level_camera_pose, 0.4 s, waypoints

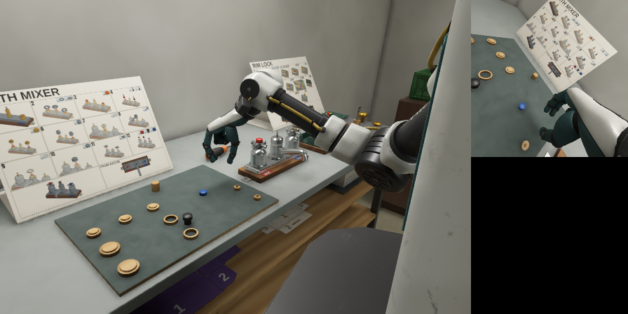R -29 339 781, 0 100 0, -94 0 33, 29, tips 14 25 125, 24 68 125, 7 69 126, -10 40 66, -22 39 59. Base. Camera 434, 1 39 92, 100 -2 0
R493585445500600500406500533029t500500500i500500500m500500500r500500500l500500500 B500500500

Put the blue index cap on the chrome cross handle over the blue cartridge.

R481595435500600500417500556029r500500499l500500499
